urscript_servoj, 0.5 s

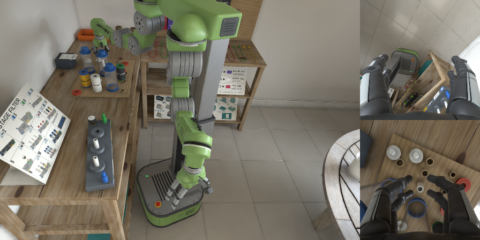R joints 72 30 39 24 22 -91 131, 261 -801 116, 2 -29 -96, -100 -7 1, 29, tips 19 -23 147, 18 23 147, -18 23 146, -18 -23 146. L joints 73 -43 96 64 106 164 -135, 180 509 222, 0 0 -100, 98 20 0, 126, tips 18 74 147, 18 -74 147, -18 -74 147, -18 74 147. Torso joints 831. Base. Camera 431 861 965, -35 -65 -68, -91 41 8
servoj([1.2503, 0.5175, 0.6773, 0.4117, 0.3908, -1.5803, 2.2936]) # right
rq_move(196) # right
set_thumb([0.019, -0.023, 0.147]) # right
set_index([0.018, 0.023, 0.147]) # right
set_middle([-0.018, 0.023, 0.146]) # right
set_ring([-0.018, -0.023, 0.146]) # right
servoj([1.2662, -0.7490, 1.6799, 1.1256, 1.8546, 2.8538, -2.3575]) # left
rq_move(0) # left
set_thumb([0.018, 0.074, 0.147]) # left
set_index([0.018, -0.074, 0.147]) # left
set_middle([-0.018, -0.074, 0.147]) # left
set_ring([-0.018, 0.074, 0.147]) # left
set_torso([0.831])
set_base([0.000, 0.000, 0.0000])

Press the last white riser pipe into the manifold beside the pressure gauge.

servoj([1.2529, 0.5357, 0.5979, 0.4017, 0.3569, -1.4821, 2.2584]) # right
rq_move(206) # right
set_thumb([0.019, -0.019, 0.146]) # right
set_index([0.018, 0.019, 0.146]) # right
set_middle([-0.018, 0.020, 0.146]) # right
set_ring([-0.018, -0.019, 0.146]) # right
set_base([0.000, 0.000, 0.0001])
